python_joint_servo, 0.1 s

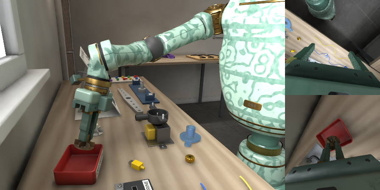R joints 72 16 -61 55 79 -92 -63, 666 -168 96, 31 4 -95, -79 -54 -28, 17. L joints 97 63 -69 135 156 -133 124, 320 249 286, -1 0 -100, -1 100 0, 110. Torso joints 369. Base. Camera 847 327 366, -57 -77 -30, -81 59 0
right.servo_j([1.256, 0.287, -1.059, 0.956, 1.374, -1.605, -1.107])
right.gripper.move(0.017)
left.servo_j([1.693, 1.102, -1.213, 2.360, 2.716, -2.313, 2.157])
left.gripper.move(0.110)
torso.move(0.369)
base.move(0.000, 0.000, 0.000)

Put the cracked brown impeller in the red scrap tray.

right.servo_j([1.248, 0.284, -1.061, 0.948, 1.364, -1.590, -1.111])
right.gripper.move(0.000)
